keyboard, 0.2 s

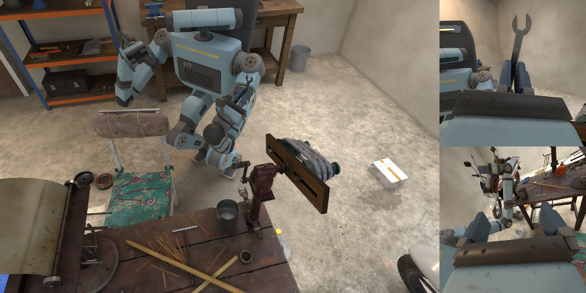R -333 559 1036, 53 7 -84, -82 27 -50, 94. L 86 520 738, 59 -48 65, 80 23 -55, 11. Camera 1731, 0 73 69, 100 0 0

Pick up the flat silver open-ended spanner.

L> d17 f18 s37 e12 j5 x11
